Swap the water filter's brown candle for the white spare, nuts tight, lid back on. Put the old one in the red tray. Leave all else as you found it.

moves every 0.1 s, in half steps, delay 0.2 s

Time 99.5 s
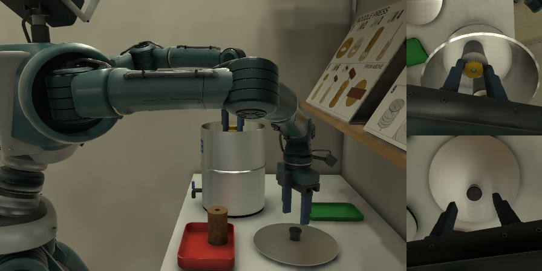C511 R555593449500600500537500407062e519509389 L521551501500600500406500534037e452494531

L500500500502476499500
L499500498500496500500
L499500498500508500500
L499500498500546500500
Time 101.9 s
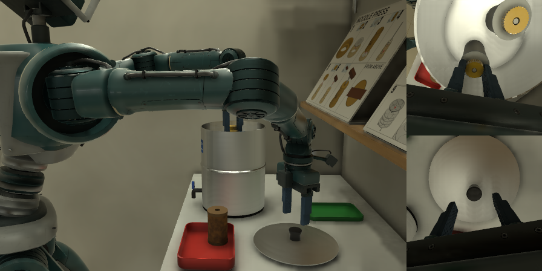C511 R555593449500600500537500407062e519509389 L521551501500600500595499532029e453499533

L498500501501534502500
L498500501500534500500
L498500501498534501500
L498500501498534501500
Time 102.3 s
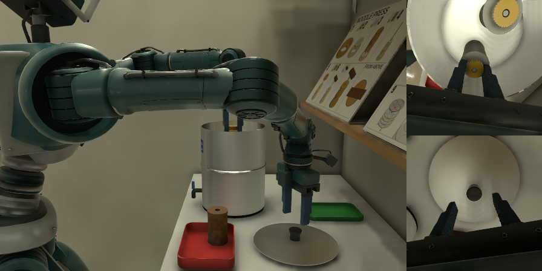C511 R555593449500600500537500407062e519509389 L521551501500600500599499512029e453499532

L498500501501532502500
L500500500501532502500
L500500500500534500500
L500500500500534500500
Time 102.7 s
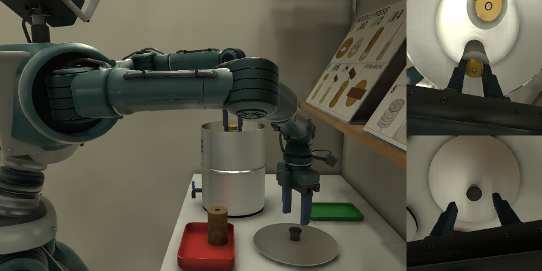C511 R555593449500600500537500407062e519509389 L521551501500600500599500487029e453500533

L500500500500534500500e500496500
L500500500500534500500
L500500500500532500500
L500500500500524500500
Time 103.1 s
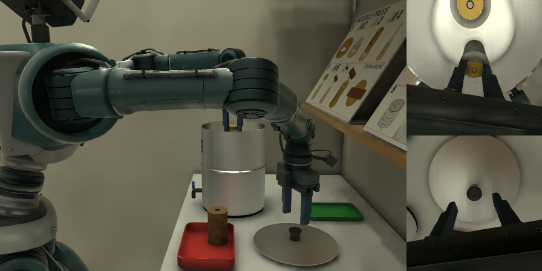C511 R555593449500600500537500407062e520509389 L521551501500600500592500460029e453500533

L500500500500516500500
L500500500500512500500
L500500500500512500500
L500500500500512500500
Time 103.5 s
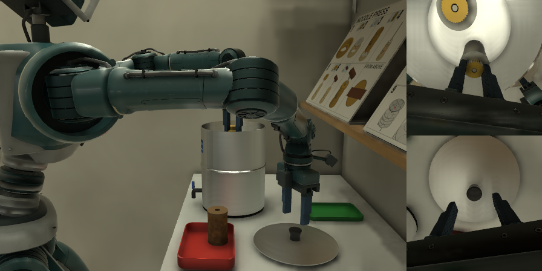C511 R555593449500600500537500407062e520509389 L521551501501600500584500446027e453500533

L500500500500512500500
L500500500500512500500
L500500500500500500500
hold
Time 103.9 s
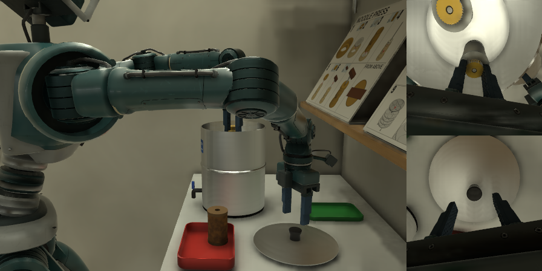C511 R555593449500600500537500407062e520509389 L521551501501600500580500440027e453500533

hold
hold
hold
R500516500500500500484
R502532499500500500481
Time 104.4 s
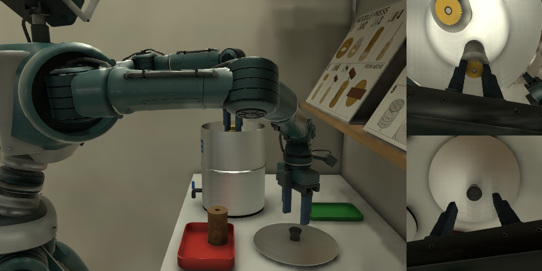C511 R555593449500600500537500407062e520509389 L521551501501600500580500440027e453500533

R502544499
R500546500
R498542501
R500532500
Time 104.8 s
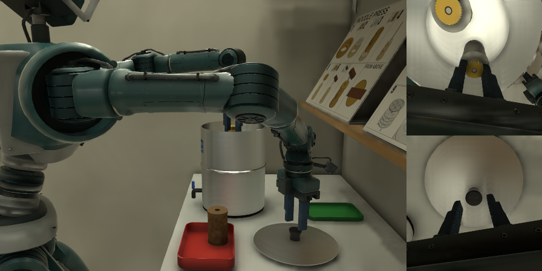C511 R556600449500600500537500407043e520513391 L521551501501600500580500440027e453500533

R500516500
hold
R500500500
R500500500500500500474
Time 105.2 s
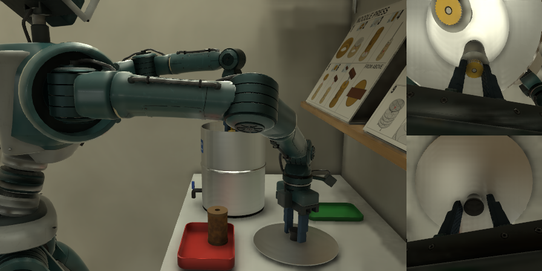C511 R555606449500600500537500407043e520516392 L521551501501600500580500440027e453500533

hold
hold
hold
hold
hold
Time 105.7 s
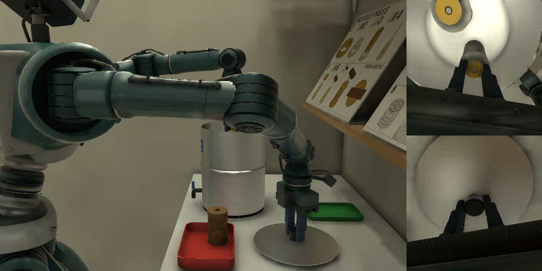C511 R555606449500600500537500407031e520516392 L521551501501600500580500440027e453500533

hold
hold
L500500500500498500517
hold
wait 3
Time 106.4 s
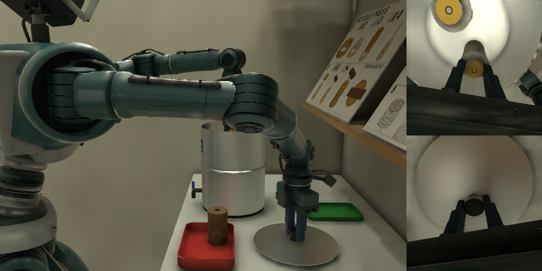C511 R555606449500600500537500407031e520516392 L521551501501600500580500441042e453500533

hold
R500486500 L500484500
R500460500 L500454500
R500428503 L492426499500500500506
R492404506 L474412499
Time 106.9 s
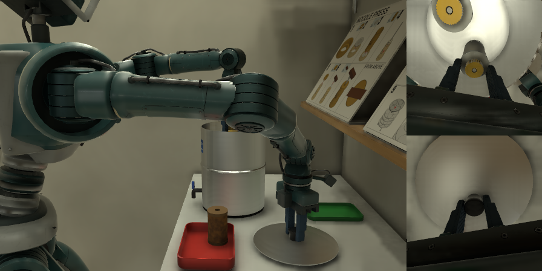C511 R555604449500600500537500407031e520514391 L521549501500600500581500441044e453498532

R487394509e494448482 L454414501500500500508e474450526
R488390511e493446488 L434426501
R487390512 L420438502500500500506
R485392513 L411448501
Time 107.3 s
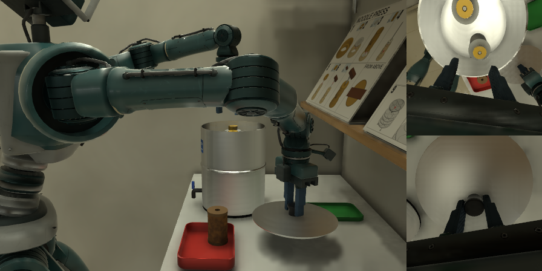C511 R554584450500600500537500407031e519504387 L514531501501600500581499441056e448489537

R485394516 L408454500500500503507e452470550
R487394519 L404458501e445454543
R484396526 L404462501e442456540
R482398533 L406464500e446470537
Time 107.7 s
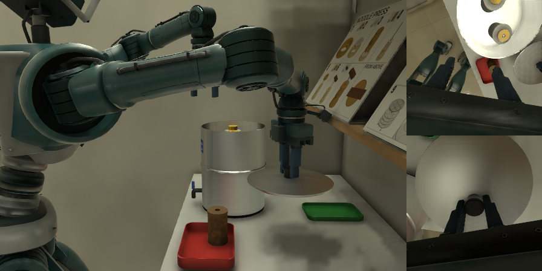C511 R551563453500600500537500407031e517497386 L498521501501600500580499440069e440484546

R477404547 L414468501
R472416560 L427472502
R467434574 L450482499
R462454587 L477492499
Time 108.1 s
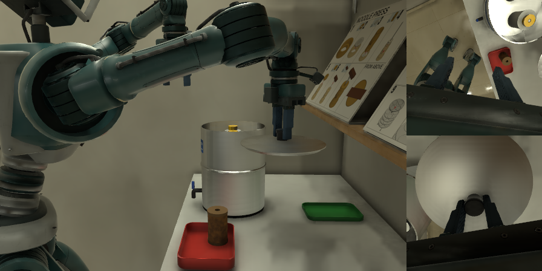C511 R546539461500600500537500407031e516486394 L476512501501600500580500440069e426476555

R460474594e493476579
R455492597e491484583
R454506596e489494583 L500502500
R452516597e487504584
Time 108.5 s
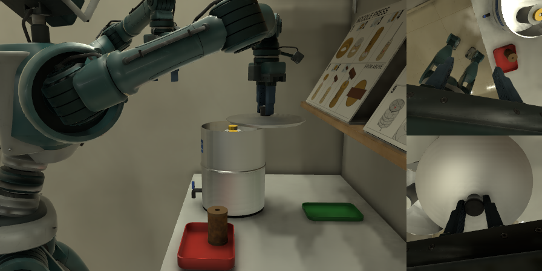C511 R537531480500600499537500407031e515481411 L472510500500600500580500441069e425476556

R455520595e484508583
R456522589e481512583
R462522577e479512570
R470518561
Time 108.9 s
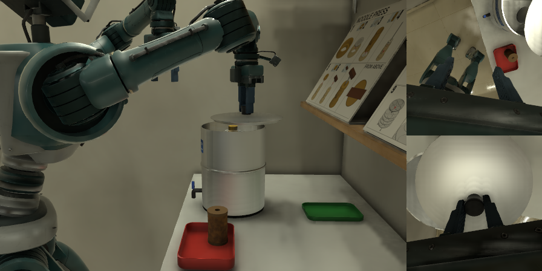C511 R527534501500600499537500407031e511483429 L472510500500600500580500440069e425476556

R481512541
hold
hold
hold
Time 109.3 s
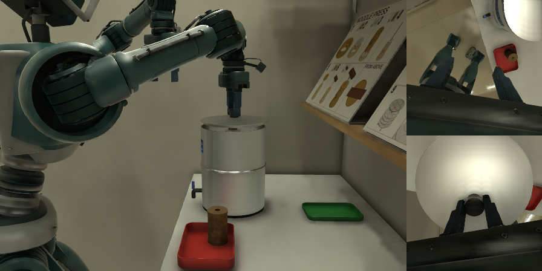C511 R521538512500600500537500407031e508485437 L472510501500600500580500440069e425476556

hold
R498500501
R498504501
R499508498
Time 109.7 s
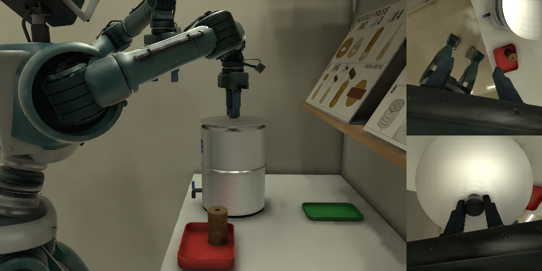C511 R521538512500600500537500407031e508485438 L472511501500600500580500440069e425476556

R499510498
R500512500
R500512500
R500510500
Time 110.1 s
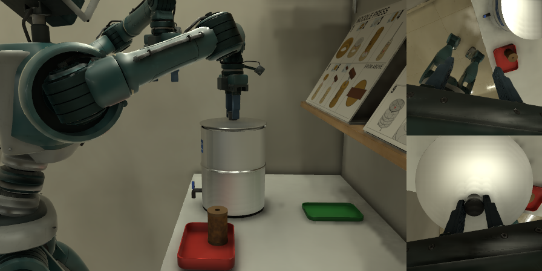C511 R521540512500600500537500407031e508486438 L472510500500600500580500440069e425476556

R500506500
R500506500
hold
R500498500
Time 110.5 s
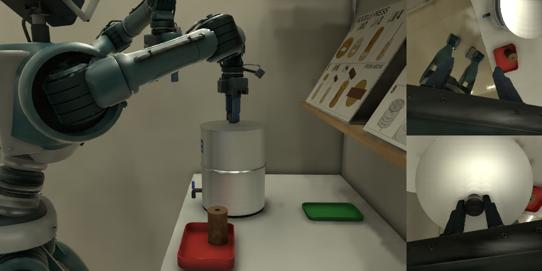C511 R521542512500600500537500407031e509486438 L472511500500600500580500440069e425476556

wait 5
R500500500500500500539
hold
hold
hold
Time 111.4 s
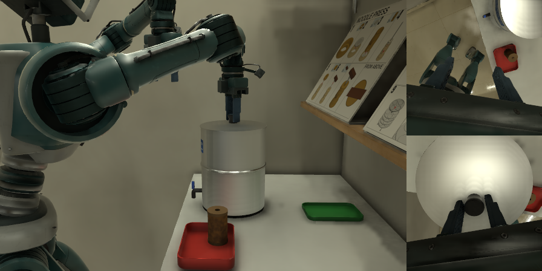C511 R521542512500600500537500407046e509486438 L472510500500600500580500440069e425476556

hold
hold
hold
R500482500 L479500498
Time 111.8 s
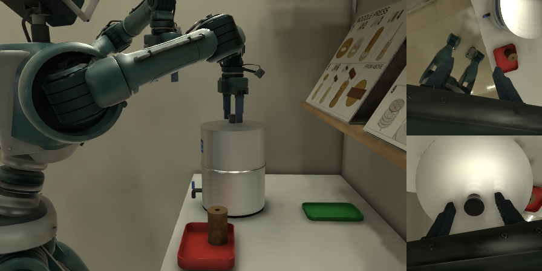C511 R521542512500600500537500407070e509486438 L472510500500600500580500440069e425476556

R500452500500500500510 L445500496
R495428489 L425500495
R486420473500500500518 L422500495
R478432449 L445500496
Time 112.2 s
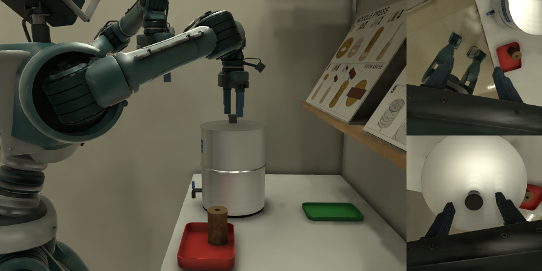C511 R520533511500600500537500407080e507483437 L462511500500600500580500440069e421476559

R471452430 L476500498
R469472424
R472482434e508478430
R480490455
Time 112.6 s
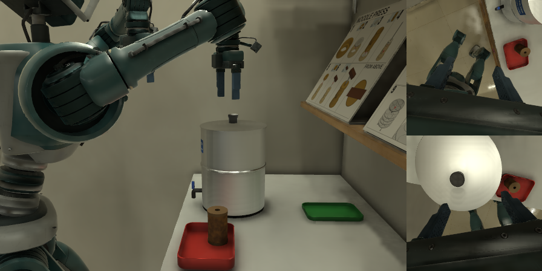C511 R515522498500600500537500407090e510476423 L455511499501600500580500440069e417476561

hold
hold
R500500500
hold
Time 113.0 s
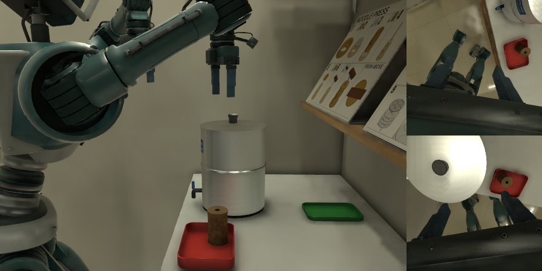C511 R513521492500600500537500407090e510474417 L455511499500600500580500440069e417475561

R500500500
hold
hold
hold
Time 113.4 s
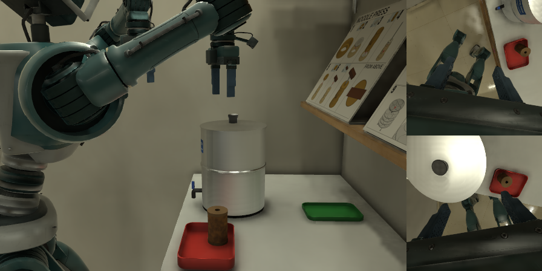C511 R513521492500600500537500407090e510474417 L455511499500600500580500440069e417475561

hold
hold
hold
hold
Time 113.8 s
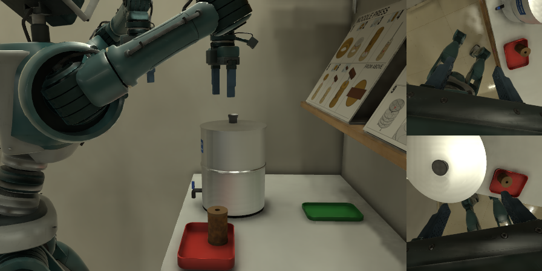C511 R513521492500600500537500407090e510474417 L455511499500600500580500440069e417475561

hold
hold
hold
hold
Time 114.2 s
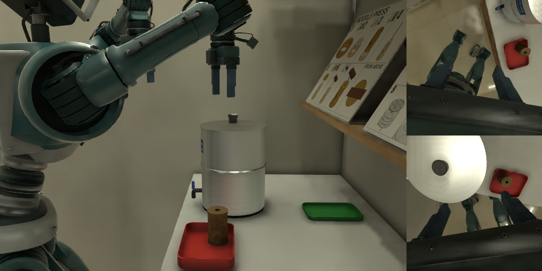C511 R513521492500600500537500407090e510474417 L455511499500600500580500440069e417475561

done
